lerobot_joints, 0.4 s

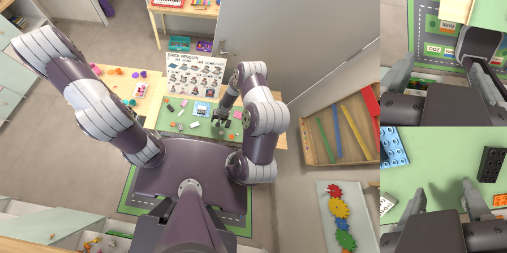R joints -12 47 37 92 5 4 7, 386 -121 69, 0 1 -100, -1 -100 -1, 63. L joints 49 18 32 123 0 8 -50, 232 390 207, 0 0 -100, -1 -100 0, 94. Torso joints 841. Base. Camera -3 10 894, 36 6 -93, 16 -99 0
{"right_j1.pos": -11.5, "right_j2.pos": 46.6, "right_j3.pos": 36.7, "right_j4.pos": 92.4, "right_j5.pos": 4.7, "right_j6.pos": 4.2, "right_j7.pos": 7.2, "right_grip.pos": 67, "left_j1.pos": 49.4, "left_j2.pos": 18.2, "left_j3.pos": 31.5, "left_j4.pos": 122.6, "left_j5.pos": -0.2, "left_j6.pos": 7.8, "left_j7.pos": -49.8, "left_grip.pos": 100, "t1.pos": 841.2, "forward.pos": 0.0, "left.pos": 0.0, "turn_left.pos": 0.0}

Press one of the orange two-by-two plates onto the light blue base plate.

{"right_j1.pos": 6.8, "right_j2.pos": 43.6, "right_j3.pos": 39.5, "right_j4.pos": 105.8, "right_j5.pos": -1.3, "right_j6.pos": -8.9, "right_j7.pos": -5.1, "right_grip.pos": 33, "left_j1.pos": 49.5, "left_j2.pos": 16.6, "left_j3.pos": 34.5, "left_j4.pos": 120.7, "left_j5.pos": -0.3, "left_j6.pos": 8.2, "left_j7.pos": -49.7, "left_grip.pos": 100, "t1.pos": 842.7, "forward.pos": 0.0, "left.pos": 0.1, "turn_left.pos": 0.0}
